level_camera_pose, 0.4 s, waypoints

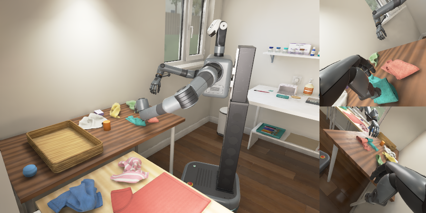R -20 538 1775, 0 100 -1, -54 -1 -84, 40, tips 17 18 124, 26 76 124, 6 75 125, -15 75 121. L -120 558 1288, -9 92 37, 22 38 -90, 46, tips 17 -15 124, 26 -77 125, 6 -78 125, -15 -78 121. Base. Camera 1378, 1 36 93, 100 -2 0
R495635694500600499446499416040t500500500i500500500m500500500r500500500 L470640572491592537522538410046t500500500i500500500m500500500r500500500 B500500500

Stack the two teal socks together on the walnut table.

R494634692500600499447499415040 L471640564489592536527538412046 B500500475
